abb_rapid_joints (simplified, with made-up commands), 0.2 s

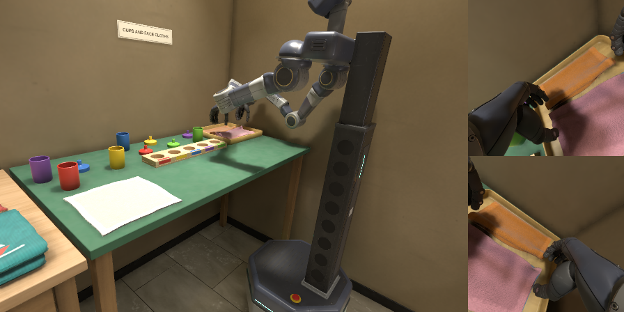R joints 13 42 -10 76 10 -83 -1, 623 -239 98, -6 4 -100, 100 0 -6, 58, tips 15 10 124, 21 83 126, 4 83 126, -12 84 121, -27 86 109. L joints 2 68 -70 60 35 -73 56, 626 -37 98, -6 -5 -100, -100 0 6, 58, tips 15 -10 125, 21 -83 125, 4 -83 125, -13 -84 121, -27 -86 109. Torso joints 575. Base. Camera -375 1088 417, 58 -74 -33, -77 -64 7
T_ROB_R: MoveAbsJ [12.8,41.8,-9.6,75.9,10.3,-83.3,-0.6], v10, fine, tool0;
T_ROB_R: g_MoveTo 57.6;
T_ROB_R: Set_thumb [15.2,10.5,124.4];
T_ROB_R: Set_index [21.1,83.2,125.6];
T_ROB_R: Set_middle [4.1,82.9,125.7];
T_ROB_R: Set_ring [-12.2,83.9,121.5];
T_ROB_R: Set_little [-27.5,86.0,109.1];
T_ROB_L: MoveAbsJ [1.7,68.2,-69.9,59.6,35.2,-72.9,56.4], v10, fine, tool0;
T_ROB_L: g_MoveTo 58.3;
T_ROB_L: Set_thumb [14.9,-10.0,124.7];
T_ROB_L: Set_index [21.4,-83.3,125.3];
T_ROB_L: Set_middle [3.9,-83.2,125.3];
T_ROB_L: Set_ring [-12.9,-84.0,121.5];
T_ROB_L: Set_little [-27.5,-85.8,109.0];
Set_torso [574.6];
Set_base [0.0,0.0,0.0];

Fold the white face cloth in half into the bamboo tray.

T_ROB_R: MoveAbsJ [13.2,40.3,-9.5,79.6,10.2,-85.6,-0.6], v80, fine, tool0;
T_ROB_R: Set_thumb [15.5,10.2,124.3];
T_ROB_R: Set_index [21.3,83.4,125.7];
T_ROB_R: Set_middle [4.1,83.1,125.8];
T_ROB_R: Set_ring [-13.0,84.1,122.1];
T_ROB_R: Set_little [-27.2,85.6,108.8];
T_ROB_L: MoveAbsJ [3.3,68.0,-71.3,64.1,35.0,-75.0,58.6], v100, fine, tool0;
T_ROB_L: g_MoveTo 58.0;
T_ROB_L: Set_thumb [15.0,-10.1,124.8];
T_ROB_L: Set_index [21.5,-83.0,125.3];
T_ROB_L: Set_middle [4.0,-82.9,125.4];
T_ROB_L: Set_ring [-12.8,-84.1,121.4];
T_ROB_L: Set_little [-27.4,-86.0,109.0];
Set_torso [576.0];
Set_base [0.0,0.1,0.0];
